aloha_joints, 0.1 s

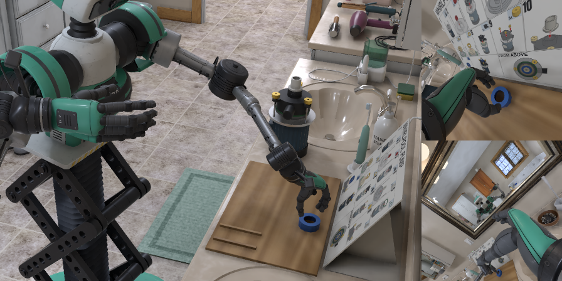R joints 21 52 40 117 -80 67 -111, 426 -334 585, 31 95 -4, 95 -31 6, 96, tips 15 -12 123, 21 106 124, 4 106 125, -13 107 122, -28 104 102. L joints 71 24 -82 64 33 -86 103, 623 208 68, 1 2 -100, -55 -84 -2, 47, tips 15 -16 125, 24 -78 125, 7 -78 126, -10 -40 66, -22 -40 59. Torso joints 283. Base. Camera 1015 -1106 1077, -41 75 -51, 87 50 4
[1.240, 0.418, -1.433, 1.122, 0.581, -1.501, 1.794, 0.49, 0.015, -0.016, 0.125, 0.024, -0.078, 0.125, 0.007, -0.078, 0.126, -0.010, -0.040, 0.066, -0.022, -0.040, 0.059, 0.358, 0.900, 0.691, 2.039, -1.398, 1.175, -1.942, 1.00, 0.015, -0.012, 0.123, 0.021, 0.106, 0.124, 0.004, 0.106, 0.125, -0.013, 0.107, 0.122, -0.028, 0.104, 0.102, 0.283, 0.000, 0.000, 0.000]

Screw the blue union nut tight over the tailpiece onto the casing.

[1.225, 0.406, -1.433, 1.094, 0.575, -1.477, 1.794, 0.61, 0.015, -0.008, 0.125, 0.024, -0.086, 0.125, 0.007, -0.086, 0.126, -0.010, -0.040, 0.066, -0.021, -0.040, 0.059, 0.358, 0.900, 0.691, 2.039, -1.398, 1.174, -1.942, 1.00, 0.015, -0.012, 0.123, 0.021, 0.106, 0.124, 0.004, 0.106, 0.125, -0.013, 0.107, 0.122, -0.028, 0.104, 0.102, 0.283, 0.000, 0.000, 0.000]
